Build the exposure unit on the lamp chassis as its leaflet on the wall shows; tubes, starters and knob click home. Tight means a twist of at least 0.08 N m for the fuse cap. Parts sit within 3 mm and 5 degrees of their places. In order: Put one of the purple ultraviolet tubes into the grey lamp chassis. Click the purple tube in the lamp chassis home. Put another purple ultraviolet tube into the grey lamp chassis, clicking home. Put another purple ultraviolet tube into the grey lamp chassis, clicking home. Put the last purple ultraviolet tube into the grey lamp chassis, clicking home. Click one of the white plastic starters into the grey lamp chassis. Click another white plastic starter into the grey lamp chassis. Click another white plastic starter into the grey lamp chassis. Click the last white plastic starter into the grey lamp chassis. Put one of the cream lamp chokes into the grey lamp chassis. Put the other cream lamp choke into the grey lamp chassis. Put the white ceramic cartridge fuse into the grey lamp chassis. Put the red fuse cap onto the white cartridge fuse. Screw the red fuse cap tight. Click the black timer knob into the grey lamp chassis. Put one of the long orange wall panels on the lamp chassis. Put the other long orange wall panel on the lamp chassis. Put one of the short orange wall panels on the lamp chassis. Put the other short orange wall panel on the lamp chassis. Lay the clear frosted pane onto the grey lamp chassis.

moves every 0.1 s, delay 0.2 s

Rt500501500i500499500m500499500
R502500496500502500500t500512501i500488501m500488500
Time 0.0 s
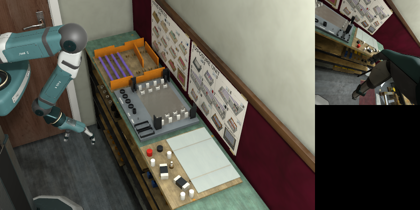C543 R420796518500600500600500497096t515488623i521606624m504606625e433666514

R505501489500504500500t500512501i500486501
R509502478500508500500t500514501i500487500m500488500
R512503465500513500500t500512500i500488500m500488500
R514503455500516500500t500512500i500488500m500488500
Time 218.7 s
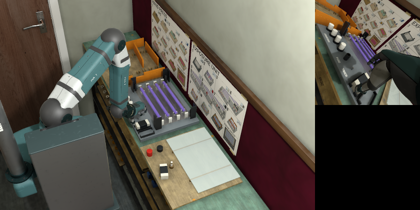C543 R481826583513598517559478578051t515502625i515592626m506543574e461693551

R494498505495488489500
R494499505495488489500
R494499505495488489500
R494499505495488489500
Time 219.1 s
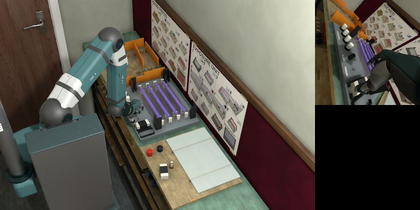C543 R479826585526596513540477589052t515501625i515592626m506543574e458693552

R494499505495487488500
R494499504495487488500t500499500i500501500
R494499504495488488500
R494499504495488489500
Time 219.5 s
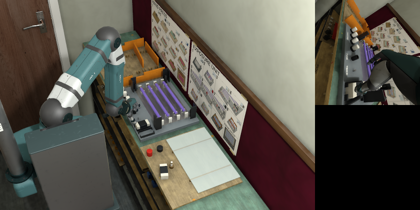C543 R477825587540591512519479596052t515501625i515593626m506543575e456694554

R495500504495489489500
R496500503496491491500
R497500503498494493500
R498499501499496496500
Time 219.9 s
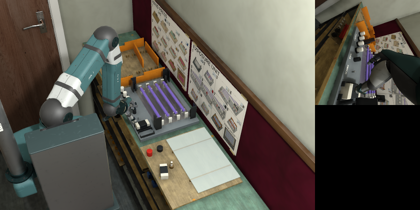C543 R475825589553584513499485599053t515500625i515593626m506543575e453694556

R499500500
hold
hold
hold
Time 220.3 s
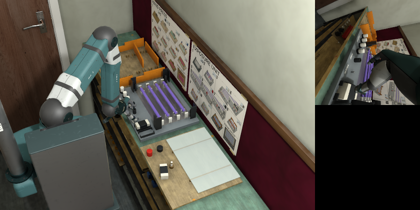C543 R475824590558580515491488599053t515500625i515593626m506543575e452695557

B498500500
B490500500
B479500500
B468500500
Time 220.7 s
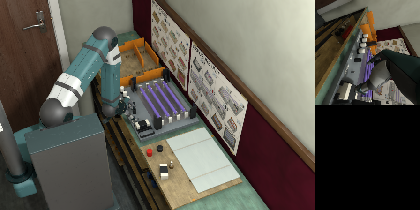C543 R475825589557580515491488599053t515500625i515593626m506543575e453695557

B459500501
B451500501
B443500501
B437500501
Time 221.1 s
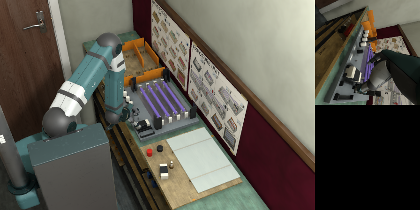C543 R481824576557580515491488599053t515500625i515593626m506543575e458695546

R500499499 B433500501
B431500501
B431500501
B433500501
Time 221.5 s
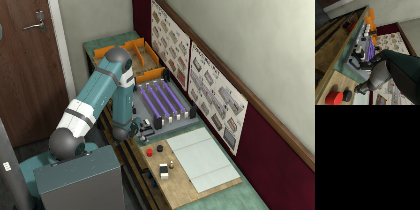C543 R491824552557581515491488599053t515500625i515593626m506543575e468695522

B437500501
B441500501
B448500501
B456500500
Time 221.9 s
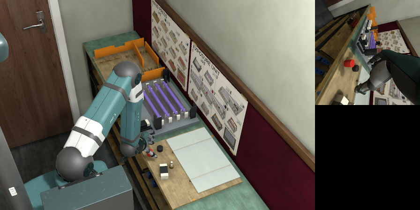C543 R500825530558580514491489599053t515500625i515593626m506543575e479695497

B467500500
B478500500
B489500501
hold
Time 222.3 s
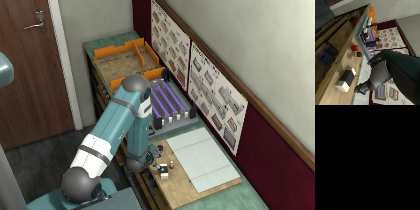C543 R507824513557580515491488599053t515500625i515593626m506543575e487695479

hold
hold
hold
hold
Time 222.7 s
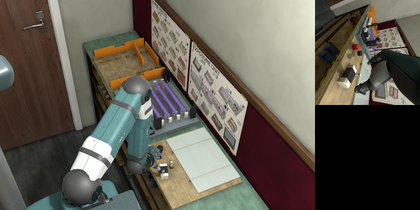C543 R508824511558580515491488599053t515500625i515593626m506543575e488695476

hold
hold
hold
hold
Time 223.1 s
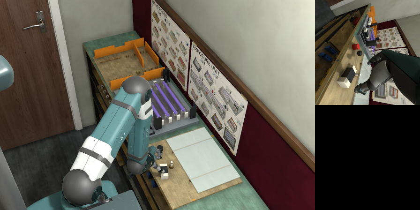C543 R508824511558580515491488599053t515500625i515593626m506543575e488695477

R510502494
R512504493500500499500
R513507492
R513508492500499499500
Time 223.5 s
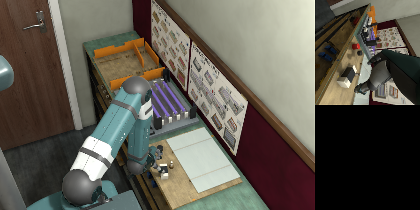C543 R508825511558580515491488599053t515500625i515593626m506543575e488695477

R511508493500499499500
R509507493
R509505494
hold
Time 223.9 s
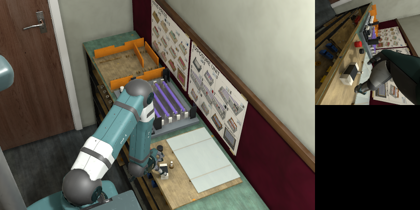C543 R510828510559579515491489599053t515500625i515593626m506543575e490698477

hold
R508500494
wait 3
R508504494
R508508495
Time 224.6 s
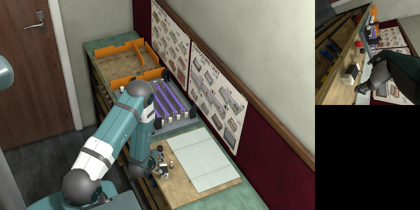C543 R510828510559579515491489599053t515500625i515593626m506543575e490699477

R509513495
R509517495
R508518494
R508516494
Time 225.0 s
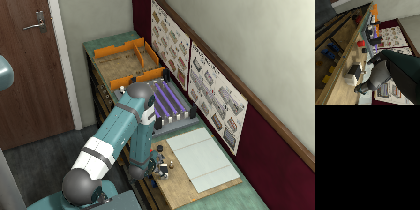C543 R510832510559579514491489599053t515500625i515593626m506543575e490702478

R508511495
R508507495
R508504495
hold
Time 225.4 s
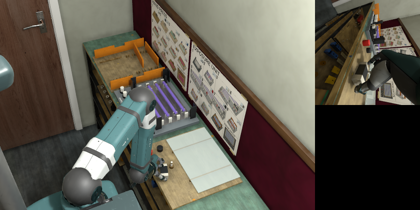C543 R510838510559579515491489599053t515500625i515593626m506543575e491709480

hold
Rt500504500i500496500
hold
Rt500504500i500496500
Rt500504500i500496500
Rt500504500i500496500
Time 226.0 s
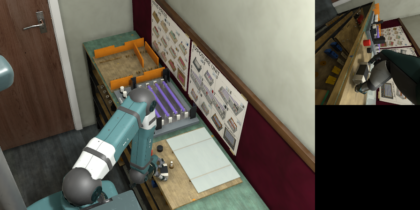C543 R510838510559579515491489599048t515503625i515590626m506543575e492709480

Rt500504500i500496500
Rt501500500i500501500
Rt500504500i500496500m500500499
Rt500508500i500492500m500500497
hold
Rt500508500i500492500m500500497
Rm500500497
R508500494m500500497
Rm500500497
hold
Rm501500497
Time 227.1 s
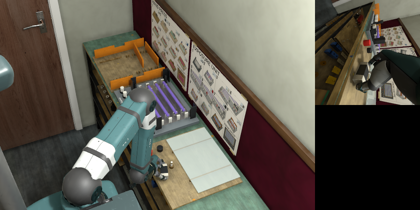C543 R510838510559579514491489599043t515507624i515586626m506543568e492709480

R506498494
R504497493500499500500m500500497
R503497492500498500500
R503499492
R504502493m500501499
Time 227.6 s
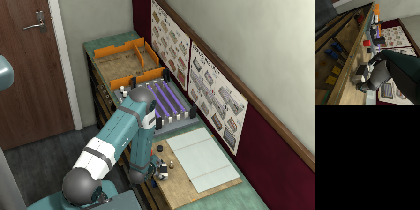C543 R510838510559579515490489599043t515507624i515586626m507543565e491709480

R506503493
R508502494500503505500
R509501495500506510500
R510500495500508512500
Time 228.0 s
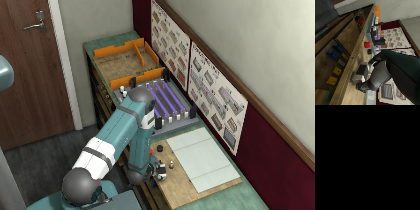C543 R508838509559579515489489599043t515507624i515586626m506544563e491709481

R510499495500509512500
R510499495500509513500
R510500495501510513500
R510500495502511512500
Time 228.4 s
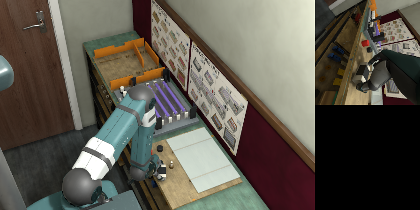C543 R508838509548587509502489599043t513507624i515586626m506544563e491705479

R510500495503511512500
R510500495503512512500t503508500m500501499
R510500494503512512500
R511500494504512512500
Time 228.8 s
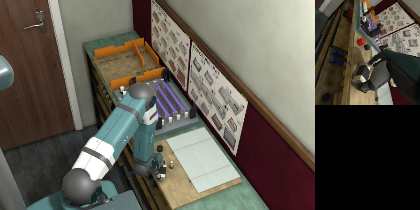C543 R508838509533594504520489597043t513507624i515586626m506544563e492702477

R511500494505513511500
R511500493506513511500
R510500493506514511500
R510501493507514511500
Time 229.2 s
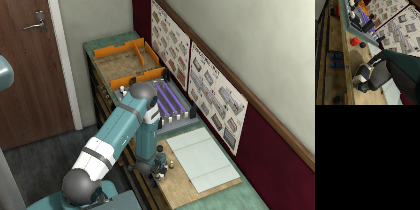C543 R509838509518598504540489591044t514507624i515586626m506545562e493700476

R510501493507513510500
R510501492508513510500
R510501492507512509500
R509501493503504504500
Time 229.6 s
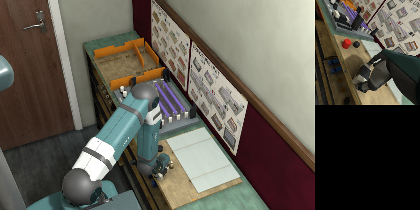C543 R509838509504599511559489580044t515507624i515586626m506545562e494701475

R508501494499497498500
R508500494498495497500
hold
Rt499508500
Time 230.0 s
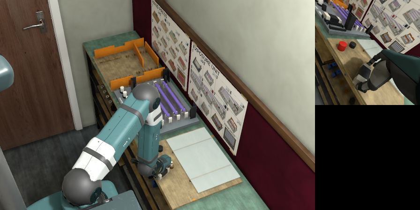C543 R509838509500599515566489574044t516507624i515586626m506545562e495701475

hold
R508500493t498510500i501490500m500500501
R509494492501500501500t499517499i502484499
R512487490501501501500t500519499i502482499
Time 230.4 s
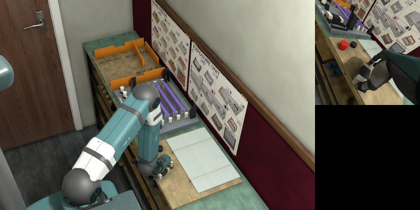C543 R509838509501599514564489576044t516507624i515586626m506545562e495701475

R520477485502504501500t501520498i501481498
R528470477503507501500i501481498m500500499
R536468470503510500500
R542469465503512500500
